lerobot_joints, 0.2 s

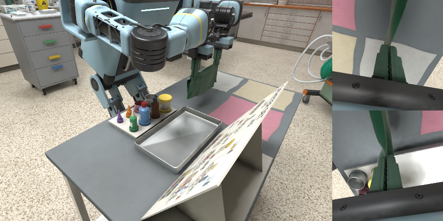R joints 105 11 -83 112 82 -99 10, 365 15 164, -1 -1 -100, 100 -1 -1, 2. L joints 111 54 -88 134 85 -90 -11, 369 208 165, 1 0 -100, -100 1 -1, 2. Torso joints 411. Base. Camera 745 -672 472, -51 67 -54, 78 62 3
{"right_j1.pos": 104.6, "right_j2.pos": 11.5, "right_j3.pos": -82.9, "right_j4.pos": 112.5, "right_j5.pos": 81.8, "right_j6.pos": -99.0, "right_j7.pos": 10.2, "right_grip.pos": 2, "left_j1.pos": 110.8, "left_j2.pos": 54.2, "left_j3.pos": -88.4, "left_j4.pos": 133.7, "left_j5.pos": 85.1, "left_j6.pos": -90.0, "left_j7.pos": -11.0, "left_grip.pos": 2, "t1.pos": 411.2, "forward.pos": 0.0, "left.pos": 0.0, "turn_left.pos": 0.0}

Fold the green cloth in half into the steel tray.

{"right_j1.pos": 105.1, "right_j2.pos": 14.3, "right_j3.pos": -83.2, "right_j4.pos": 114.3, "right_j5.pos": 82.5, "right_j6.pos": -98.4, "right_j7.pos": 9.5, "right_grip.pos": 1, "left_j1.pos": 111.9, "left_j2.pos": 50.9, "left_j3.pos": -89.4, "left_j4.pos": 132.9, "left_j5.pos": 85.4, "left_j6.pos": -89.7, "left_j7.pos": -8.6, "left_grip.pos": 2, "t1.pos": 411.7, "forward.pos": -0.1, "left.pos": -0.1, "turn_left.pos": 0.0}
